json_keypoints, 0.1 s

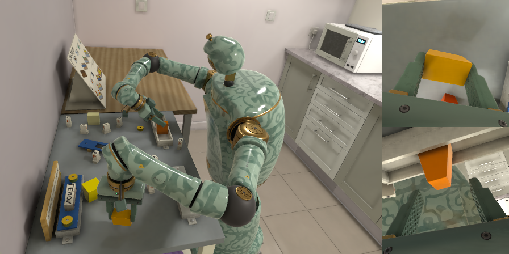R 376 -97 79, -76 -12 -64, 9 -99 7, 61. L 524 406 75, 1 0 -100, 98 -21 1, 49. Base. Camera 494 915 689, -21 -82 -53, -98 17 11
{"right": {"points": [466.6, -83.4, 155.8, 371.8, -56.9, 76.1, 379.4, -137.6, 81.7]}, "left": {"points": [523.3, 405.9, 194.6, 558.2, 399.1, 74.9, 490.8, 413.3, 74.3]}, "base": [0.0, 0.0, 0.000]}

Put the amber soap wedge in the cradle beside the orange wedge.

{"right": {"points": [484.5, -97.7, 181.5, 395.9, -61.9, 98.0, 397.3, -144.5, 102.1]}, "left": {"points": [519.1, 394.2, 229.8, 552.1, 387.8, 110.1, 488.4, 401.2, 109.5]}, "base": [0.0, -0.1, 0.000]}
